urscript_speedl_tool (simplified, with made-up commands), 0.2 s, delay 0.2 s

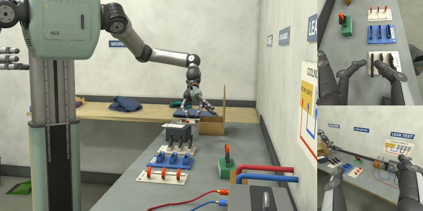R -420 41 1084, 99 7 14, 15 -20 -97, 126, tips 0 -75 145, 23 74 147, 0 74 147, -23 74 147. L 159 299 1669, -8 75 -65, -96 12 26, 17, tips 0 18 145, 23 -101 130, 0 -17 147, -23 -101 130. Base. Camera 477, 0 15 99, 100 0 0

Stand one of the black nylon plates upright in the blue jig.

right: speedl(in_tool([0.000, 0.000, 0.000, 0.00, 0.00, 0.00]), a=5)
right: rq_move(0)
right: set_thumb([0.000, 0.000, 0.000])
right: set_index([0.000, 0.000, 0.000])
right: set_middle([0.000, 0.000, 0.000])
right: set_ring([0.000, 0.000, 0.000])
left: speedl(in_tool([-0.003, -0.001, -0.002, 0.01, 0.02, -0.04]), a=5)
left: rq_move(220)
left: set_thumb([0.000, 0.000, 0.000])
left: set_index([0.000, 0.000, 0.000])
left: set_middle([0.000, 0.000, 0.000])
left: set_ring([0.000, 0.000, 0.000])
set_base([0.000, 0.000, 0.00])
